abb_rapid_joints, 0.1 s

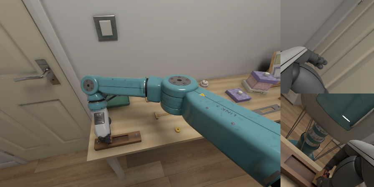R joints 87 -9 -90 59 114 -98 -108, 384 72 57, -1 0 -100, -100 4 1, 4, tips 15 33 124, 15 61 125, 7 45 63. L joints 53 101 18 140 63 -99 155, 376 425 544, 99 -7 -10, -6 -99 10, 96, tips 15 12 123, 21 -106 124, 4 -106 125. Torso joints 265. Base. Head -11 44. Camera 165 -16 503, 70 -14 -70, -20 -98 0
T_ROB_R: MoveAbsJ [87.0,-9.3,-90.5,58.6,114.4,-97.9,-108.3], vmax, fine, tool0;
T_ROB_R: g_MoveTo 4.3;
T_ROB_R: Set_thumb [14.8,33.3,124.2];
T_ROB_R: Set_index [15.5,60.5,125.4];
T_ROB_R: Set_middle [6.5,44.7,62.9];
T_ROB_L: MoveAbsJ [52.9,100.8,17.8,139.8,62.8,-98.8,154.7], vmax, fine, tool0;
T_ROB_L: g_MoveTo 96.0;
T_ROB_L: Set_thumb [15.1,11.9,123.1];
T_ROB_L: Set_index [21.2,-105.6,124.3];
T_ROB_L: Set_middle [4.1,-106.2,125.3];
Set_torso [264.9];
Set_base [0.0,0.0,0.0];
Set_head [-11.2,44.5];

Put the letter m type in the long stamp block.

T_ROB_R: MoveAbsJ [86.0,-9.6,-90.9,57.9,113.5,-97.3,-109.1], vmax, fine, tool0;
T_ROB_R: g_MoveTo 0.0;
T_ROB_R: Set_thumb [17.1,49.2,118.5];
T_ROB_R: Set_index [18.0,44.9,119.8];
T_ROB_R: Set_middle [6.5,44.8,63.0];
T_ROB_L: MoveAbsJ [52.8,100.8,17.8,139.8,62.8,-98.7,154.7], vmax, fine, tool0;
Set_base [0.0,-0.1,0.0];
Set_head [-11.2,44.4];
